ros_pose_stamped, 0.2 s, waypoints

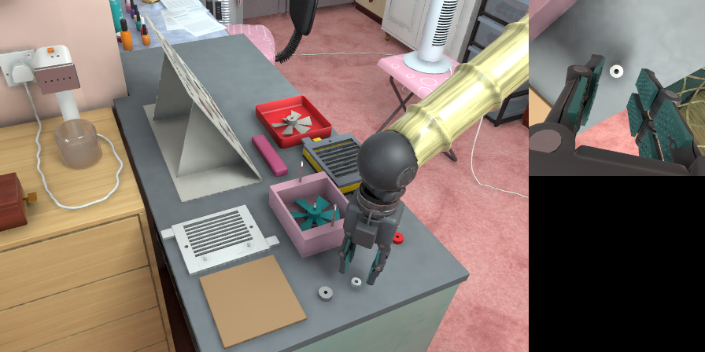R 562 -100 63, 0 1 -100, -95 -30 0, 37. Base. Camera 331 394 705, 52 -55 -65, -71 -70 2
pose: {position: {x: 0.5615, y: -0.0996, z: 0.0630}, orientation: {x: -0.805, y: 0.593, z: 0.001, w: 0.003}}
gripper: {position: 0.0375}
base: {forward: 0.0000, left: 0.0000, turn_left: 0.000}

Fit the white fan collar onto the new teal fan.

pose: {position: {x: 0.5625, y: -0.0994, z: 0.0387}, orientation: {x: -0.806, y: 0.593, z: 0.002, w: 0.002}}
gripper: {position: 0.0301}
